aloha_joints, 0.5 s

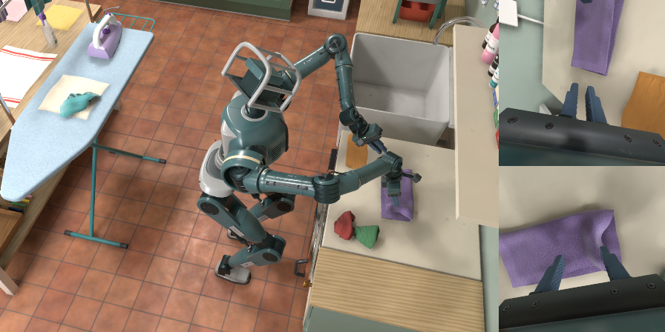R joints 111 14 -116 70 -77 66 49, 608 -71 906, 30 2 -95, 7 -100 1, 60. L joints 125 33 -125 119 55 -57 6, 531 114 947, 74 -7 -66, -66 5 -75, 14. Torso joints 284. Base. Camera 309 -1239 2458, -14 60 -79, 97 24 0
[2.185, 0.580, -2.182, 2.084, 0.968, -1.001, 0.108, 0.13, 1.930, 0.241, -2.032, 1.230, -1.349, 1.157, 0.862, 0.55, 0.284, 0.000, 0.000, 0.000]

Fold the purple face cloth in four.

[2.185, 0.581, -2.182, 2.085, 0.967, -0.999, 0.107, 0.13, 1.874, 0.212, -2.048, 1.143, -1.313, 1.207, 0.912, 0.55, 0.284, 0.000, 0.000, 0.000]
